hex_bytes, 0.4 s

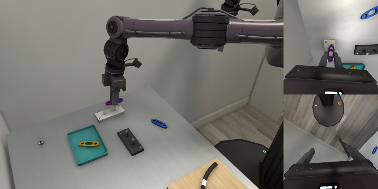R 340 425 925, 0 100 0, -37 0 -93, 110. L -106 568 716, -10 99 -4, 39 0 -92, 21. Camera 641, 0 60 80, 100 0 0

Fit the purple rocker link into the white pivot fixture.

7FD7FE8018008008000007277D58CC7DB801697FFF
